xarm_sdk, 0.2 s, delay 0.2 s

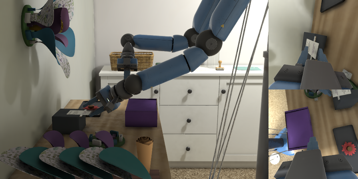R 555 -104 928, 4 53 -85, 100 -8 0, 0. L 706 126 871, 80 -31 -52, -52 6 -85, 36. Base. Camera 560 1502 1253, -2 -98 -21, -100 3 0
right.set_servo_cartesian([554.5, -104.3, 928.0, 179.9, -32.0, 85.6])
right.set_gripper_position(0)
left.set_servo_cartesian([706.3, 125.8, 870.9, -121.3, -6.5, -106.9])
left.set_gripper_position(323)
base.move(0.0, 0.0, 0.0)

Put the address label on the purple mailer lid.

right.set_servo_cartesian([554.4, -104.3, 928.0, 179.9, -32.0, 85.6])
right.set_gripper_position(1)
left.set_servo_cartesian([715.3, 124.2, 867.9, -120.9, -6.4, -107.0])
left.set_gripper_position(0)
base.move(0.0, -0.1, 0.0)
